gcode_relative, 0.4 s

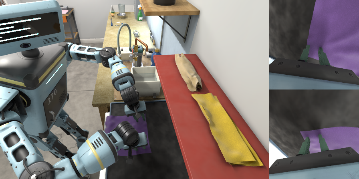R 585 -222 22, 27 22 -94, -94 -15 -30, 30. L 577 -48 20, 30 4 -95, -94 -14 -30, 30. Base. Camera 590 -599 746, -6 74 -67, 100 9 0

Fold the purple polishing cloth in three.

T1 G91 G1 X-5.1 Y-1.4 Z11.1 A-3.0 B-2.0 C1.5 S30.1
T2 G91 G1 X-5.7 Y0.2 Z11.8 A0.5 B-1.3 C0.0 S30.3
